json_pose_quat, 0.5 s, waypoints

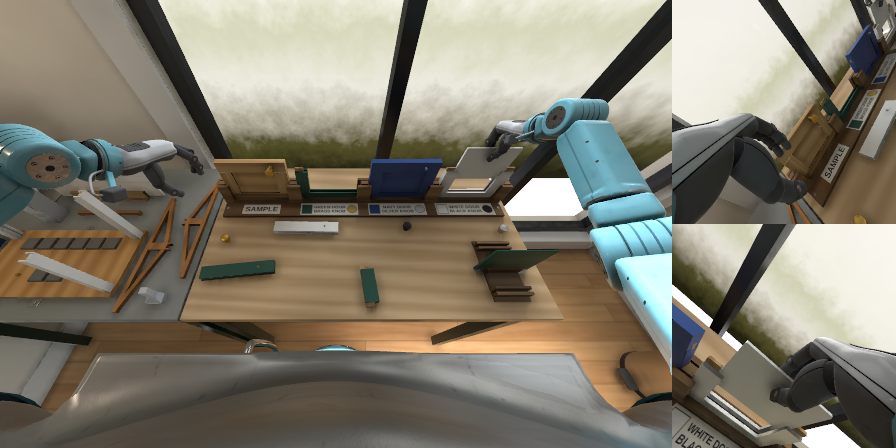R 645 -449 202, 8 -2 -100, 100 -3 8, 1, tips 15 38 124, 25 53 126, 6 55 125. L 483 340 262, 19 -8 -98, -91 37 -20, 49, tips 15 -15 124, 24 -79 126, 6 -78 125. Base. Head 0 56. Camera 114 0 632, 56 0 -83, 0 -100 0
{"right": {"position": [0.645, -0.449, 0.202], "rotation": [0.035, 0.718, 0.695, 0.024], "gripper": 0.001, "thumb": [0.015, 0.038, 0.124], "index": [0.025, 0.053, 0.126], "middle": [0.006, 0.055, 0.125]}, "left": {"position": [0.483, 0.340, 0.262], "rotation": [0.057, -0.554, 0.826, -0.086], "gripper": 0.049, "thumb": [0.015, -0.015, 0.124], "index": [0.024, -0.079, 0.126], "middle": [0.006, -0.078, 0.125]}, "base": [0.000, 0.000, 0.000], "head": [0.000, 0.978]}

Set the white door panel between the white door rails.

{"right": {"position": [0.645, -0.449, 0.151], "rotation": [0.040, 0.717, 0.695, 0.023], "gripper": 0.000, "thumb": [0.017, 0.049, 0.121], "index": [0.022, 0.046, 0.123], "middle": [0.006, 0.050, 0.123]}, "left": {"position": [0.482, 0.340, 0.262], "thumb": [0.015, -0.014, 0.124], "middle": [0.006, -0.079, 0.125]}, "base": [0.000, -0.001, 0.000], "head": [0.004, 0.980]}
